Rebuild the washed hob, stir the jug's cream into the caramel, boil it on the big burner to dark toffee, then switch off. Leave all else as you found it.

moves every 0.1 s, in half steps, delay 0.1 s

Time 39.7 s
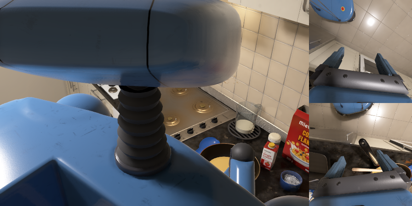C533 R569722435500600500422500563094e554687360 L456737453500600500422500563094e461703377

hold
R507498485504502498500 L512492500502504497500
R517496466510506495500 L531482500508512491500
R528496440517510492500 L552472500513518487500
R538494417516514489500 L567462499515524483500
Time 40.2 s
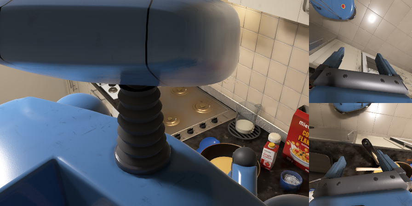C533 R570722432502600503423499564094e554690355 L459736453503600503425500566094e461703376

R542494406514518490500 L572458498514526481500
R545494406512518489500 L574458499514526481500
R545494406509518489500 L574460502512526481500
R544492407506518490500 L573460504510528480500
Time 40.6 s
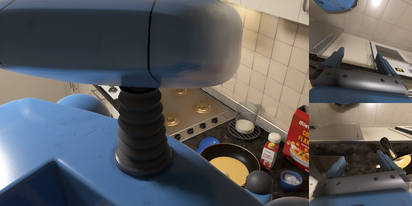C533 R581720409512598515433497574094e553699335 L476726453519597513441501581094e461703374

R544494407504518490500 L573458504510528480500
R545494406502518489500 L573458501509526482500
R546494404501516491500 L574458499507526481500
R546492404499516494500 L574458499507526481500
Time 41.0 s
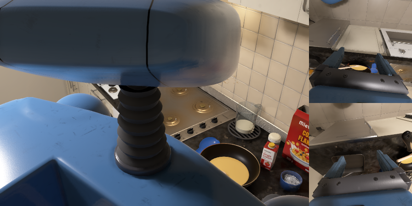C533 R589719391521596517442498581094e549702318 L491718454533593514457502590094e461703377

R546492404496518495500 L572458498509526482500
R545494406496518495500 L574458499510526480500
R545494406498518496500 L571458500510526480500
R545494406501518494500 L569458499512526481500
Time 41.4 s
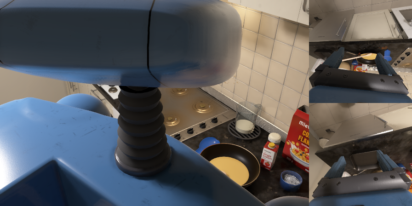C533 R601717367527596513454501589094e544703308 L509707453551585511479500598094e462703383

R544494407503516492500 L559464497510522485500
R544492412504516490500 L543474499507516488500
R537494426505514492500 L523486500504508493500
R526496448503510495500 L509494501
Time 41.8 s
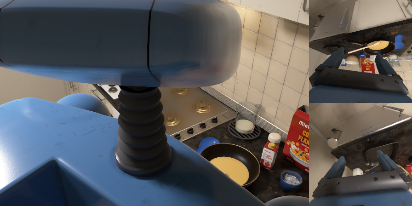C533 R610715348533594512466500594094e535702302 L521701453560579509493494600094e464702388

R514498471 L502498501499500497500
R506500490
L498500499500500500500
hold
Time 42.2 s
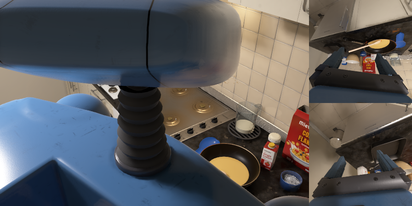C533 R613715342535593512468500595094e532702302 L521700453561578508493495600094e465702388

L500500500
L500500500
hold
B502503502
B506509504
B511516506
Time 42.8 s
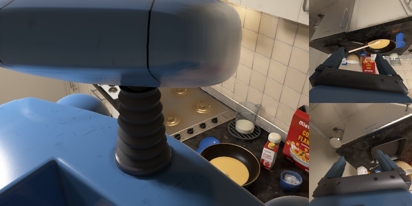C533 R613715343535593512468500595094e532702303 L521700453561579509493494600094e464702388

B515522509
B519527512
B523532514
B526537515
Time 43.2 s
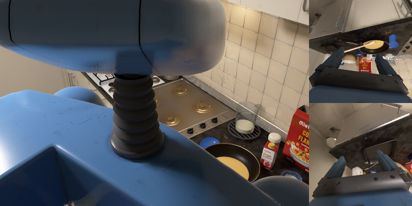C533 R609715356534593513466499594094e529702315 L514700464561579510490494599094e459702398

B528542517
B531545520
B533549521
B535552522
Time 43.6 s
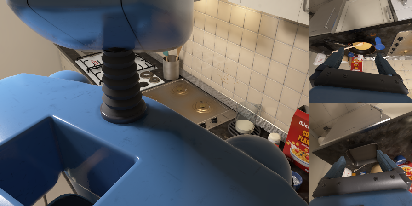C533 R601715384534593515461499592094e524702338 L501700486560579514485494599094e449702417

B537555523
B538556525
B539557525
B539558525
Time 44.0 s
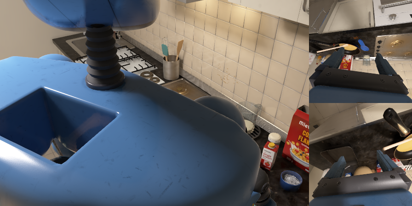C533 R587715420533593517454500589094e514702368 L480700515559579518478494597094e434702442

R498498499501500498500 B539558524
R498498499 B539558524
B538556524
B537554524
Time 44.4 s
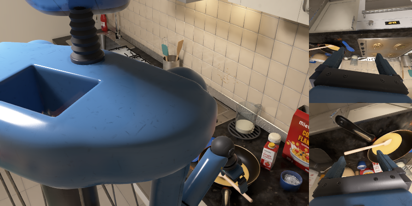C533 R573715452532593520448500586094e501702399 L459700540558579522472495596094e416702467

B535552522
B533549521
B530545519
B528540517
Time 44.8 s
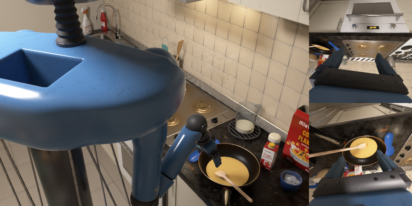C533 R552715489531593522442500581094e487702426 L432701567556579526464495593094e397702488

B525536515
B521531514
B518525511
B514520509
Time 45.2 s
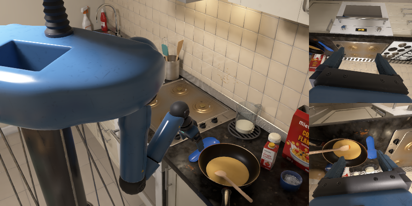C533 R538715510529593523438500578094e476702445 L414701583555579529460495591094e384702502

B510514506
B506508504
R503500495
B502502501
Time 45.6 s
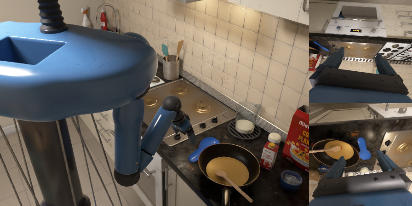C533 R532715519529593524436500577094e472702452 L407701589554579530458495591094e378702508

B505503502
B509506503
B512508505
B515511507
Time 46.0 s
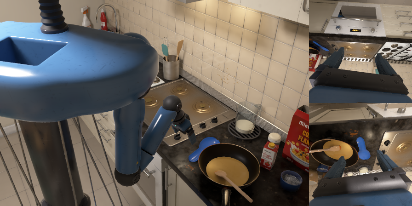C533 R532715521529593525436499577094e471702455 L407700590554579531457494590094e377702510

B518513508
B521515509
B523516510
B525518511
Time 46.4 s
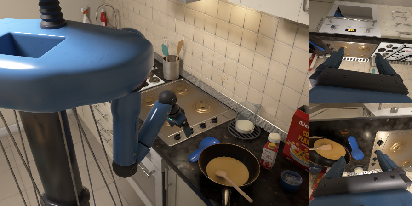C533 R527715534528593525434500575094e468702465 L400700600553579532455495589094e373702518

B528519512
B531521513
B533523515
B534525515
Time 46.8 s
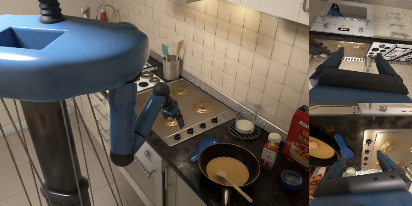C533 R520715551527593526431500573094e463702481 L390700613552579534452494587094e366702530

B536525516
B537526517
B539527517
B540528517
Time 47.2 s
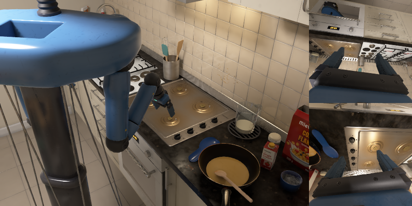C533 R509715575526593527428500569094e456702501 L377700630550579536448495585094e357702546

B541529518
B541529519
B541529518
B541530518
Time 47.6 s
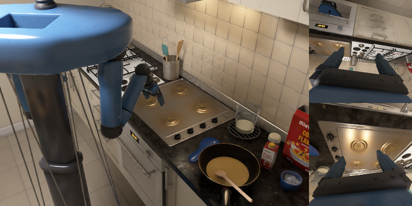C533 R498715597524593529424500566094e447702524 L363700646548579538444494582094e345702563

B541530518
B541529518
B541528518
B540528518
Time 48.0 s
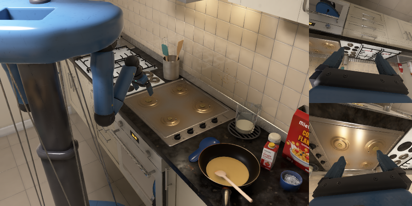C533 R481715625523593530420500561094e436702547 L343700665546579541438495579094e333702580

B539527517
B537526516
B535525516
B534524515
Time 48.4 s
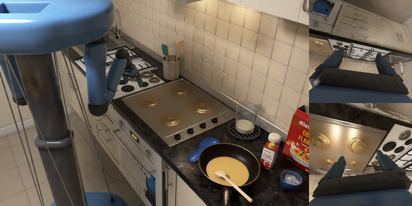C533 R465715649521593531417500556094e425702567 L325700681544579544434495575094e320702595

B532522514
B530521513
B527519512
B525517511
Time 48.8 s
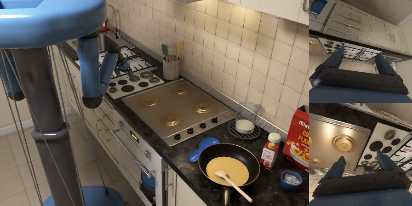C533 R451715667520593532415500553094e415702584 L310700693542579546431495572094e309702607

B522515510
B520514509
B517512508
B514510506
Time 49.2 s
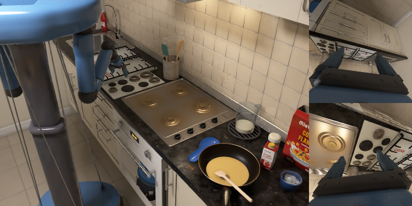C533 R442715678519593533414500550094e407702595 L300700701540579547429495570094e300702615

B511507505
B508505503
B504503502
hold
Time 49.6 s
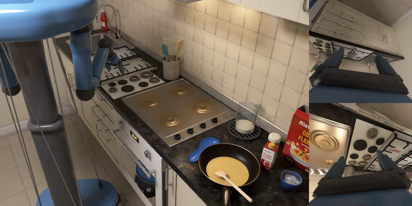C533 R436715686518593533413500549094e404702601 L294700705540579548428495569094e296702619

hold
hold
hold
hold
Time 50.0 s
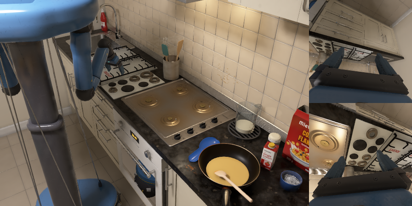C533 R436715686518593533413500548094e403702601 L294700705539579548428494569094e296702619

hold
hold
hold
hold
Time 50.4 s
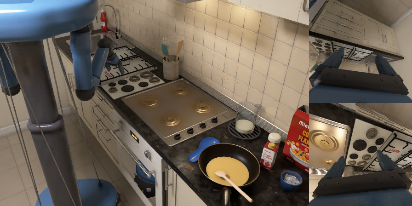C533 R436715686518593533412500548094e403702601 L293700705539579548428495569094e296702619

R501502498 L501502498
R500512500e500512500 L500512500e500514500
R500528500e500530500 L500528500e499530502
R500542500e498540499 L500542500e500540500
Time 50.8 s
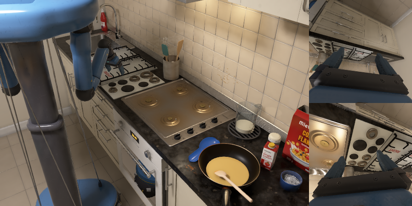C533 R436716686518593533412500548094e403703601 L294702705539579548428494569094e296703619

R499548502e498540496 L499548502e502542497
R500546500e499540497 L500546500e502540497
R501536498e501540503 L501536498e499540502
R501520498e503534507 L501520498e497532508
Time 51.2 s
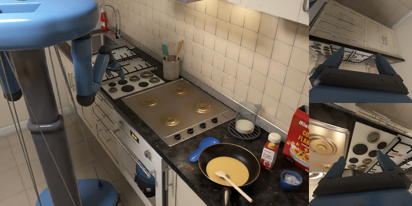C533 R436727686518593533413500548094e403711600 L293712705539579548428495569094e296712618

hold
hold
hold
hold
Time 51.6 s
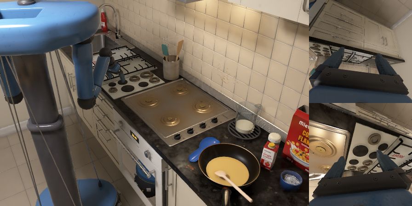C533 R436729686518593533412500548094e403716601 L294714705539579548428494569094e296716619

hold
B501496498
B503488492
B505480487
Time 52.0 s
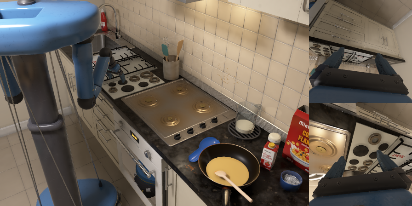C533 R437729685518593533413500549094e404716601 L295714705540578548428495569094e296716619

R508504503 B504482489
L510498504
hold
hold
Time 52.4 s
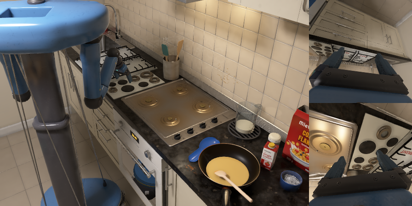C533 R447730686518593532414499551094e411716602 L306714710540579546430494571094e304716623

hold
hold
hold
hold
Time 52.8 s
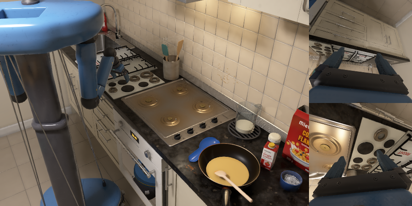C533 R443729685519592533414500551094e410716602 L302714708541578547430495571094e303716622

hold
hold
hold
R478508509495492504460
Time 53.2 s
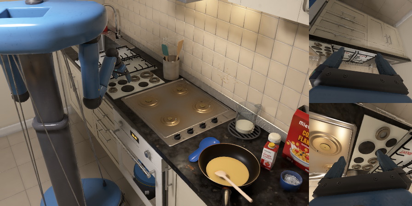C533 R446729685519593532414499551094e410716602 L304714709541579546430494571094e303716623

R466524524491484511460
R460534534488480516460
R453540537486478519500
R449540536486476519460
